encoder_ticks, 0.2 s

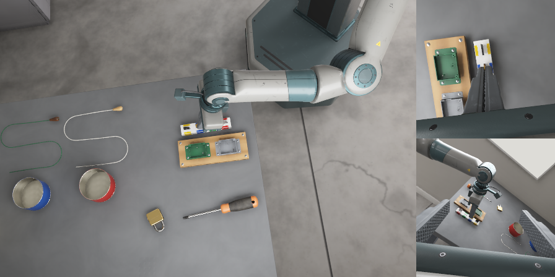R joints 47 35 -19 141 -113 82 -6, 540 -90 370, 56 73 -40, 82 -40 41, 128. L joints 58 20 -52 78 -127 89 3, 745 115 40, 20 -17 -96, -64 -77 0, 1. Torso joints 761. Camera 942 468 1214, -14 -25 -96, -67 73 -9
2583,2450,1837,3654,758,2975,1979,128,2705,2279,1451,2936,605,3065,2081,1,761

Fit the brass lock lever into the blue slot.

2582,2450,1837,3654,758,2975,1978,128,2701,2278,1449,2931,604,3059,2078,0,761
